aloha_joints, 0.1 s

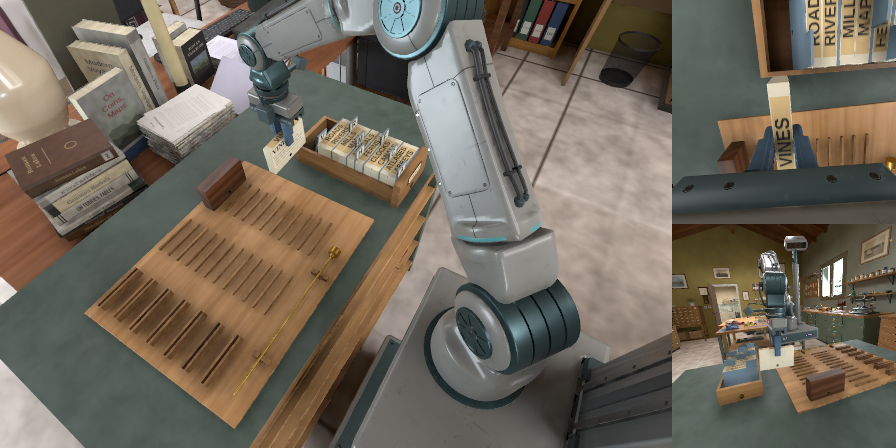R joints 37 43 25 83 -23 59 -95, 606 -232 141, -1 -6 -100, -100 3 1, 20. Torso joints 566. Base. Camera 156 260 697, 32 -50 -81, -86 -52 -2
[0.653, 0.742, 0.430, 1.441, -0.405, 1.030, -1.657, 0.18, 0.566, 0.000, 0.000, 0.000]

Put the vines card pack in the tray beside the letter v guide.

[0.712, 0.801, 0.415, 1.333, -0.416, 1.064, -1.755, 0.00, 0.566, 0.000, 0.000, 0.000]
